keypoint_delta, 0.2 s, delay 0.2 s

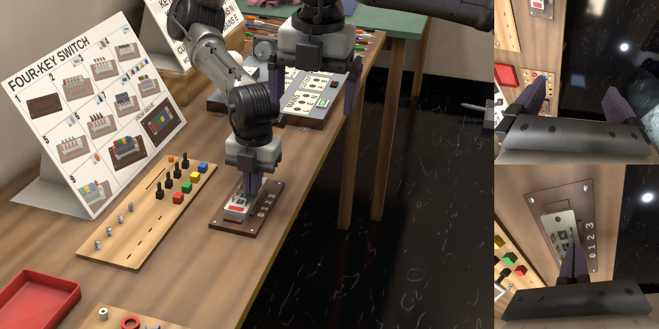R 13 674 1009, 0 100 1, 94 0 -34, 1. L 93 387 803, 0 100 0, 94 0 -34, 94. Base. Camera 1528, 0 53 85, 100 0 0

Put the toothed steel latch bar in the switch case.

R499508500505499498496499501 B500500500
